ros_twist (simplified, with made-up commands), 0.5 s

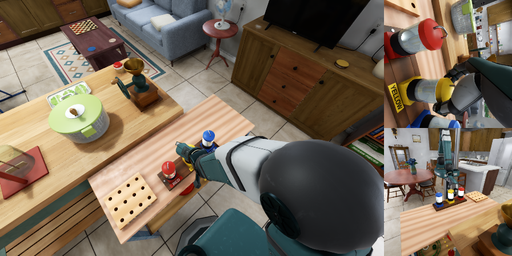R 177 472 133, 47 19 -86, -35 94 2, 56, tips 15 11 124, 24 83 126, 6 82 125. Base. Head 50 57. Camera -15 227 805, 35 42 -84, 77 -64 0

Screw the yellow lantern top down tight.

twist: {linear: {x: 0.002, y: 0.001, z: 0.002}, angular: {x: -0.10, y: 0.44, z: -0.45}}
gripper: {position: 0.033}
thumb: {thumb_x: 0.004, thumb_y: 0.050, thumb_z: -0.011}
index: {index_x: -0.003, index_y: -0.025, index_z: -0.004}
middle: {middle_x: 0.000, middle_y: -0.023, middle_z: -0.006}
cmd_vel: {linear: {x: 0.000, y: 0.000}, angular: {z: 0.000}}
head: {pan: 0.00, tilt: 0.00}
